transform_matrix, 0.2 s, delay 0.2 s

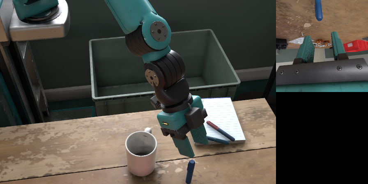R 591 -609 155, 30 -43 -85, 81 58 0, 39. Camera 413 -1017 743, 9 71 -70, 99 -14 -1
matrix: -0.495 0.814 0.304 0.591 0.690 0.581 -0.432 -0.609 -0.528 -0.004 -0.849 0.155; gripper: 0.039

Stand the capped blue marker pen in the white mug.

matrix: -0.495 0.814 0.304 0.597 0.690 0.581 -0.432 -0.618 -0.528 -0.004 -0.849 0.113; gripper: 0.032
